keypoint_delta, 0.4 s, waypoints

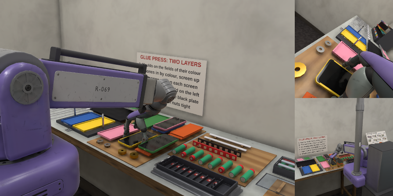R -37 414 935, -3 100 -3, -73 -1 68, 75, tips 15 3 122, 24 93 122, 6 93 123, -9 32 79, -18 32 71. Base. Camera 1237, 1 27 96, 100 -2 0

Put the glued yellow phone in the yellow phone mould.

R500500500485500514515500486t500512499i500493501m500492500r500499498l501500499 B500500500
